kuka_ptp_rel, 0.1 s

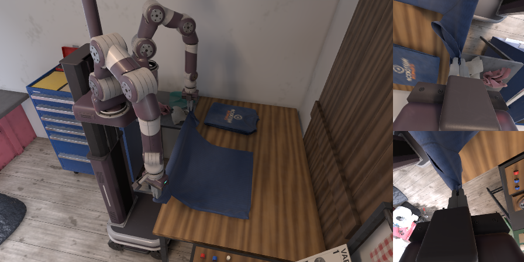R joints 34 25 75 80 44 -1 -148, 266 -330 997, 0 -1 -100, 94 -35 0, 4. L joints 33 23 78 79 18 0 -141, 266 322 997, 0 0 -100, -100 0 0, 5. Torso joints 986. Base. Camera 522 -928 1865, -13 76 -64, 98 19 3

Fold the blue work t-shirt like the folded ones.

R: PTP_REL {A1 0.07, A2 -0.20, A3 0.25, A4 -0.09, A5 -0.04, A6 0.02, A7 -0.02}
R: GRIP(0.0)
L: PTP_REL {A1 0.06, A2 -0.22, A3 0.27, A4 -0.09, A5 -0.02, A6 0.02, A7 -0.03}
L: GRIP(6.7)
